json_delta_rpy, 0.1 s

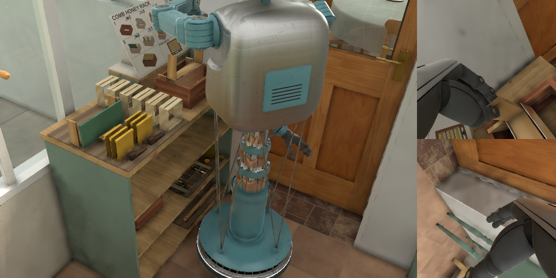R 60 -292 609, -85 -6 -52, 23 -93 -27, 96, tips 15 -12 123, 21 106 124, 4 106 125. L 574 22 1013, -13 17 -98, -60 77 21, 3, tips 15 -36 124, 24 -53 125, 6 -54 125. Base. Camera -1209 752 1822, 74 -33 -58, -39 -92 3

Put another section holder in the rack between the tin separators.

{"left": {"position": {"x": 0.5, "y": 0.0, "z": -3.5}, "grip": 0.00}}
